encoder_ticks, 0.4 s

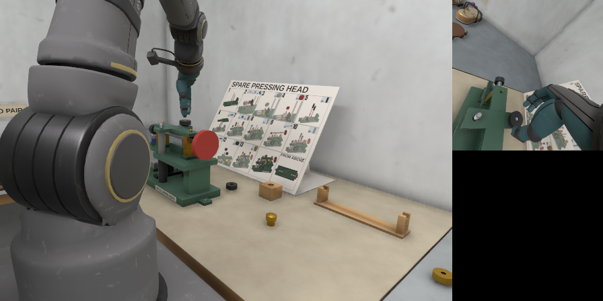R joints -32 13 11 97 10 34 -20, 403 361 1015, 0 0 -100, 56 83 0, 39, tips 12 14 104, 18 66 105, 4 65 105. Torso joints 511. Base. Camera -16 -294 1117, 63 73 -25, 76 -64 3
1682,2200,2177,3152,2156,2436,1823,39,12,14,104,18,66,105,4,65,105,511,0,0,2048

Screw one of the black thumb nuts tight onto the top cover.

1792,2256,2259,3096,2308,2525,1484,39,12,14,105,18,65,105,4,65,105,511,0,0,2048
